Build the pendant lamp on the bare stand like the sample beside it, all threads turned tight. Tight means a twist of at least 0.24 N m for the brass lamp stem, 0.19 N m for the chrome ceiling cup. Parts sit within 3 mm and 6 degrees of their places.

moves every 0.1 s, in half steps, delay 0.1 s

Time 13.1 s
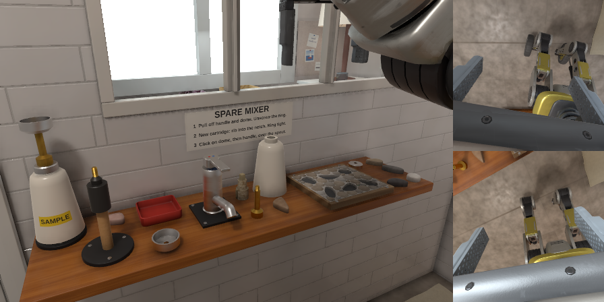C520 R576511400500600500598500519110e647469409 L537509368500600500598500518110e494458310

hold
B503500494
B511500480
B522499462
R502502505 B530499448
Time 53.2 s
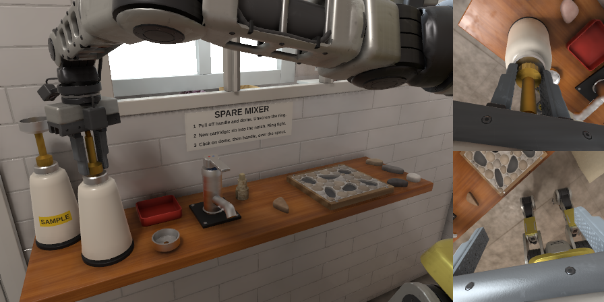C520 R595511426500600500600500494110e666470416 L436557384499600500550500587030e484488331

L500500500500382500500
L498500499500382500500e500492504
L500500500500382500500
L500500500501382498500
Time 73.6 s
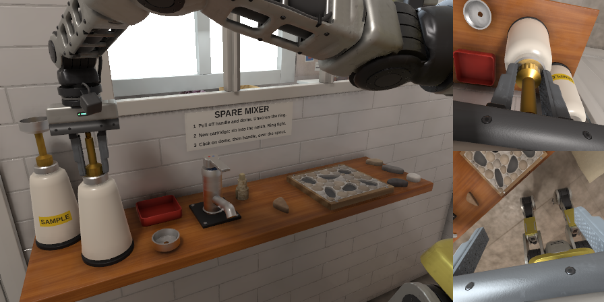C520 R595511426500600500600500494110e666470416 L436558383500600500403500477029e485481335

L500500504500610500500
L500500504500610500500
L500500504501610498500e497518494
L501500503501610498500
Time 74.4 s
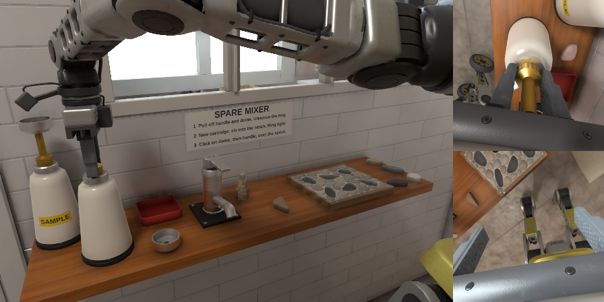C520 R595511426500600500600500494110e666469416 L436558384500600500495500600030e484487331

L499500502500612500500
L501500503500604500500
L502500501500564500500
L502500501500524500500
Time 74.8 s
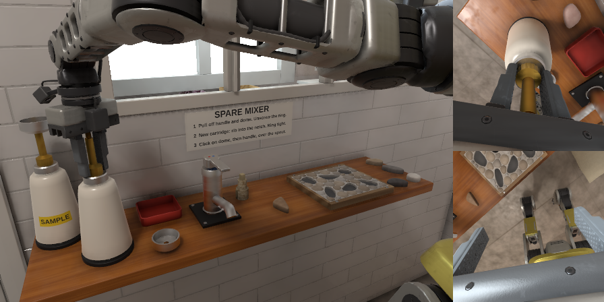C520 R595511426500600500600500494110e666469416 L436558384500600500559500581030e484489331

hold
hold
L502500501500502500514
hold
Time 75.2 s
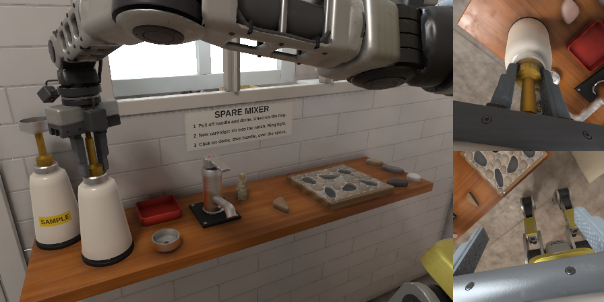C520 R595511426500600500600500494110e666469416 L436558384500600500561500579031e484489331

hold
L498500499
L498498499498498499500
L500480500498488499500
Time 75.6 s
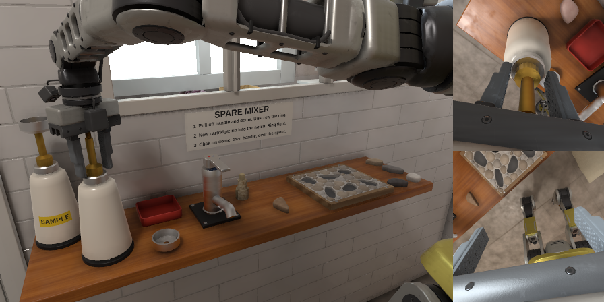C520 R595511426500600500600500494110e666469416 L436558384500600500561500579044e484489331

L506462501500474500504e505494491
L521454500502448501500e509488482
L538462502500422500508e516476479
L556500505500404500500e517476477
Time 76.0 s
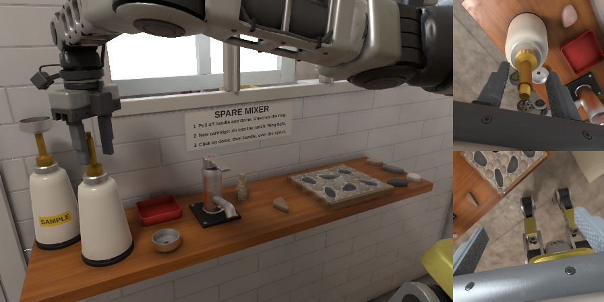C520 R595511426500600500600500494110e666470416 L441549384500600500527500596056e486486328

L571546507500396500508e513484480
L574578506500400500500e509490487
L571594507500408500505e501494503
L563604505501420498500e493504512
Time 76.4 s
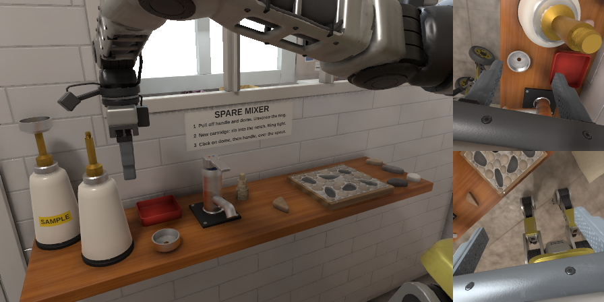C520 R595511426500600500600500494110e666469416 L454561385499600499463500593069e488483326

L554610504503434499500
L541608504502450501500
L526600503500466500500
L513580500500482500500
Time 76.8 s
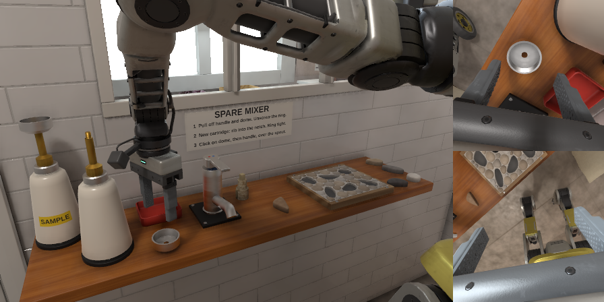C520 R595511426500600500600500494110e666470416 L466587386500600500425500566069e484486334

L506556501500492500503
L502526501
L500506500
hold
